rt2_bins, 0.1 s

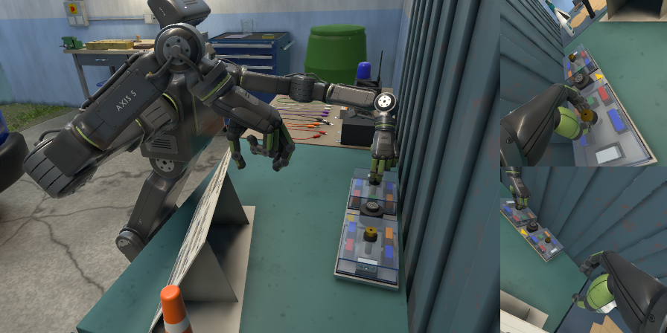R 404 -420 383, 0 0 -100, 97 26 0, 46, tips 15 16 124, 24 77 126, 6 77 125, -10 40 66, -21 39 59. L 621 94 96, 0 -1 -100, -6 100 -1, 21, tips 15 -29 124, 25 -66 126, 7 -66 125, -10 -42 56, -22 -42 51. Base. Camera 569 -922 660, -30 83 -48, 95 31 -5

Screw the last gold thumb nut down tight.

0 128 128 128 128 128 128 133 128 128 128 128 128 128 128 128 128 128 128 128 128 128 128 128 128 128 127 128 157 180 128 129 127 128 128 128 128 127 127 128 128 128 128 128 128 128 128 128
